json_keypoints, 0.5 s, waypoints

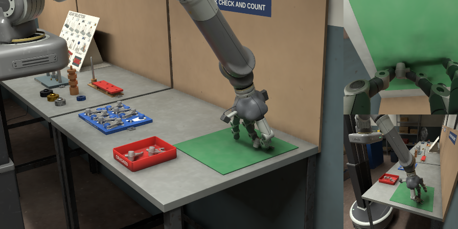R 673 -268 36, 32 0 -95, 9 100 3, 20, tips 0 -23 176, 30 95 176, 0 20 178, -30 94 176. Base. Camera -252 -1370 652, 46 82 -34, 86 -50 -5
{"arm": {"points": [635.2, -268.6, 149.7, 671.5, -287.8, 35.2, 675.0, -248.4, 36.6], "thumb": [0.0, -23.2, 175.8], "index": [30.3, 95.0, 175.8], "middle": [0.0, 19.6, 178.0], "ring": [-30.3, 94.4, 176.2]}, "base": [0.0, 0.0, 0.000]}

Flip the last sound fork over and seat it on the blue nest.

{"arm": {"points": [679.5, -272.8, 147.7, 671.5, -279.8, 27.6, 673.9, -255.4, 28.5], "thumb": [0.0, -15.1, 172.9], "index": [30.3, 94.8, 175.7], "middle": [0.0, 6.9, 173.3], "ring": [-30.3, 94.1, 176.3]}, "base": [-0.1, 0.0, 0.000]}
